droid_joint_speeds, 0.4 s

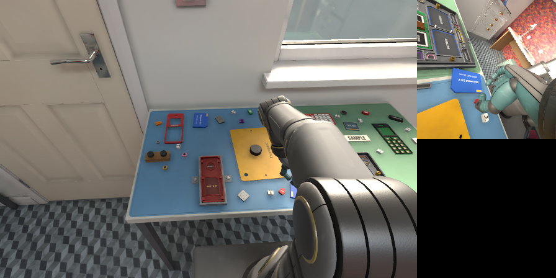R joints 51 -7 46 123 -18 91 144, 281 -86 836, 0 -1 -100, -83 -56 0, 12, tips 14 22 91, 15 57 92, 6 36 63. Torso joints 355. Base. Head -3 48. Camera 18 155 1326, 67 -4 -74, -5 -100 0

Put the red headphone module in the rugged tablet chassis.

[-0.04, 0.00, 0.04, 0.06, 0.03, -0.04, 0.06, 0.85, 0.000, 0.000, 0.000, 0.000, 0.000, 0.000, 0.000, 0.000, 0.000, 0.000, 0.000, 0.000, 0.000, 0.00, 0.00]
